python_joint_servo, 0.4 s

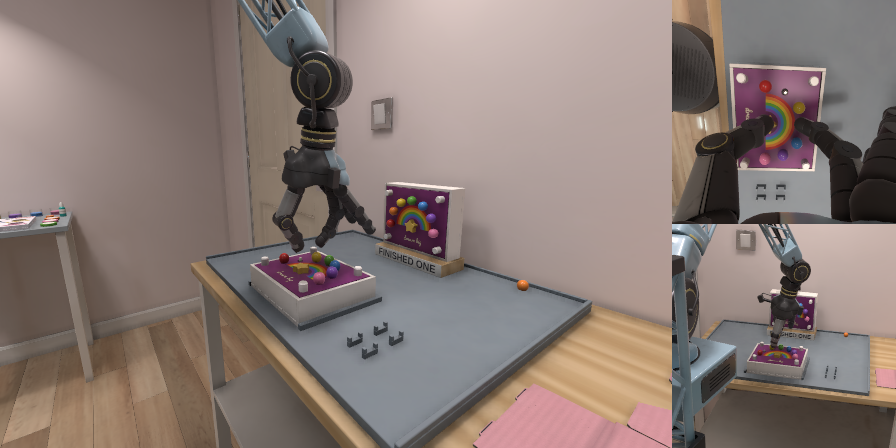R joints -12 48 -21 103 45 42 -51, 711 15 120, -3 22 -98, 98 20 2, 27, tips 0 -26 176, 30 125 157, 0 24 178, -30 125 157. Torso joints 613. Camera 521 -548 280, 39 90 -22, 92 -40 -1
arm.servo_j([-0.209, 0.845, -0.369, 1.806, 0.780, 0.731, -0.896])
arm.gripper.move(0.027)
arm.move_thumb(0.000, -0.026, 0.176)
arm.move_index(0.030, 0.125, 0.157)
arm.move_middle(0.000, 0.024, 0.178)
arm.move_ring(-0.030, 0.125, 0.157)
torso.move(0.613)

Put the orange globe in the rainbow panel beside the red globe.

arm.servo_j([-0.143, 0.908, -0.415, 1.699, 0.974, 0.747, -0.576])
arm.gripper.move(0.028)
arm.move_index(0.030, 0.124, 0.157)
arm.move_middle(0.000, 0.025, 0.178)
